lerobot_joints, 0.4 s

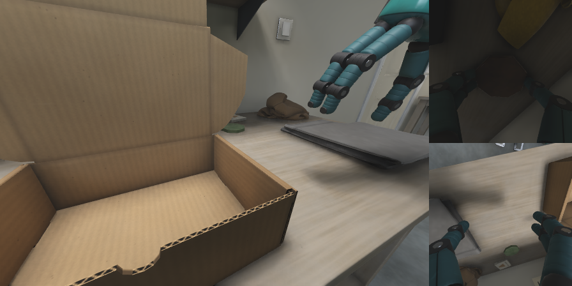R joints 72 89 -33 134 97 -82 -36, 404 -223 928, 16 21 -96, -21 96 18, 111, tips 0 -64 146, 12 63 146, -12 63 147. L joints 82 63 -36 37 76 -89 -149, 625 513 818, 9 -11 -99, 73 68 -1, 82, tips 0 50 146, 12 -49 146, -12 -50 147. Torso joints 401. Base. Camera 191 -3 964, 92 -3 -39, -4 -100 0
{"right_j1.pos": 72.3, "right_j2.pos": 88.5, "right_j3.pos": -33.0, "right_j4.pos": 133.8, "right_j5.pos": 96.8, "right_j6.pos": -81.6, "right_j7.pos": -35.6, "right_grip.pos": 88, "right_thumb_x.pos": 0.0, "right_thumb_y.pos": -64.4, "right_thumb_z.pos": 145.5, "right_index_x.pos": 11.5, "right_index_y.pos": 63.2, "right_index_z.pos": 146.4, "right_middle_x.pos": -11.5, "right_middle_y.pos": 63.1, "right_middle_z.pos": 146.5, "left_j1.pos": 81.5, "left_j2.pos": 63.0, "left_j3.pos": -35.9, "left_j4.pos": 37.1, "left_j5.pos": 76.2, "left_j6.pos": -88.6, "left_j7.pos": -148.8, "left_grip.pos": 65, "left_thumb_x.pos": 0.0, "left_thumb_y.pos": 49.6, "left_thumb_z.pos": 145.5, "left_index_x.pos": 11.5, "left_index_y.pos": -48.7, "left_index_z.pos": 146.3, "left_middle_x.pos": -11.5, "left_middle_y.pos": -49.7, "left_middle_z.pos": 146.9, "t1.pos": 401.3, "forward.pos": 0.0, "left.pos": 0.0, "turn_left.pos": 0.0}

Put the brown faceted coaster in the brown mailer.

{"right_j1.pos": 72.3, "right_j2.pos": 88.6, "right_j3.pos": -32.9, "right_j4.pos": 133.9, "right_j5.pos": 96.8, "right_j6.pos": -81.5, "right_j7.pos": -35.6, "right_grip.pos": 87, "right_thumb_x.pos": 0.0, "right_thumb_y.pos": -64.4, "right_thumb_z.pos": 145.6, "right_index_x.pos": 11.5, "right_index_y.pos": 62.7, "right_index_z.pos": 146.1, "right_middle_x.pos": -11.5, "right_middle_y.pos": 62.5, "right_middle_z.pos": 146.2, "left_j1.pos": 81.8, "left_j2.pos": 63.7, "left_j3.pos": -35.6, "left_j4.pos": 38.2, "left_j5.pos": 76.3, "left_j6.pos": -89.4, "left_j7.pos": -148.2, "left_grip.pos": 51, "left_thumb_x.pos": 0.0, "left_thumb_y.pos": 15.0, "left_thumb_z.pos": 139.6, "left_index_x.pos": 11.5, "left_index_y.pos": -20.4, "left_index_z.pos": 143.4, "left_middle_x.pos": -11.5, "left_middle_y.pos": -20.1, "left_middle_z.pos": 143.5, "t1.pos": 401.4, "forward.pos": 0.1, "left.pos": 0.1, "turn_left.pos": 0.0}
